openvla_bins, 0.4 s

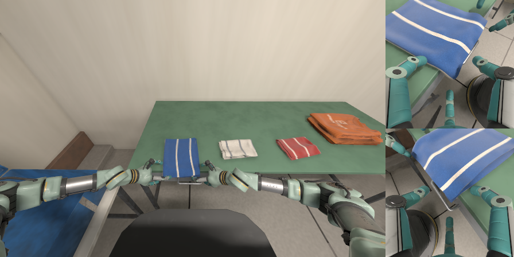R 46 253 695, -61 21 76, 77 -8 64, 89, tips 0 -53 146, 46 27 147, -46 26 147. L -166 246 695, 61 21 76, 77 7 -63, 99, tips 0 58 147, 50 -29 147, -50 -29 147. Base. Head 0 42. Camera 1465, 0 -74 -67

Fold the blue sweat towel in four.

119 121 139 128 128 128 171 128 128 128 128 128 128 128 128 128 135 120 139 128 128 128 176 128 128 128 128 128 128 128 128 128 128 128 128 128 128
